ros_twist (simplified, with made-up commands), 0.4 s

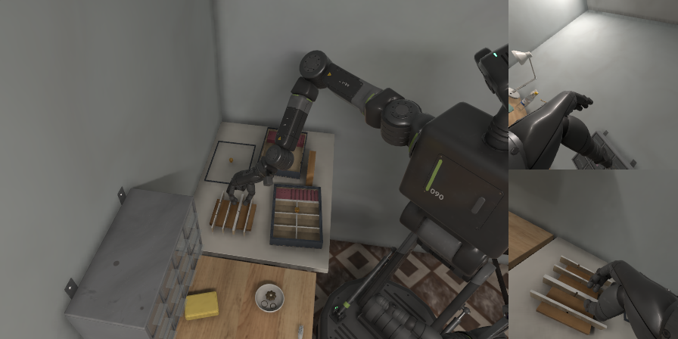R 333 -527 52, 21 7 -97, 65 -75 9, 20, tips 15 29 124, 24 65 126, 6 64 125, -10 40 66, -21 39 59. L 511 96 479, 37 -92 15, -84 -40 -36, 96, tips 15 12 123, 21 -106 124, 4 -106 125, -13 -107 122, -28 -104 102. Camera 807 170 1075, -42 -55 -72, -79 61 0

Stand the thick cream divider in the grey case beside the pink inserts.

right_twist: {linear: {x: 0.010, y: 0.004, z: -0.049}, angular: {x: 0.00, y: 0.00, z: 0.00}}
right_gripper: {position: 0.021}
right_thumb: {thumb_x: 0.000, thumb_y: 0.000, thumb_z: 0.000}
right_index: {index_x: 0.000, index_y: 0.000, index_z: 0.000}
right_middle: {middle_x: 0.000, middle_y: 0.000, middle_z: 0.000}
right_ring: {ring_x: 0.000, ring_y: 0.000, ring_z: 0.000}
right_little: {little_x: 0.000, little_y: 0.000, little_z: 0.000}
left_twist: {linear: {x: 0.001, y: -0.001, z: 0.000}, angular: {x: 0.00, y: 0.00, z: 0.00}}
left_gripper: {position: 0.096}
left_thumb: {thumb_x: 0.000, thumb_y: 0.000, thumb_z: 0.000}
left_index: {index_x: 0.000, index_y: 0.000, index_z: 0.000}
left_middle: {middle_x: 0.000, middle_y: 0.000, middle_z: 0.000}
left_ring: {ring_x: 0.000, ring_y: 0.000, ring_z: 0.000}
left_little: {little_x: 0.000, little_y: 0.000, little_z: 0.000}
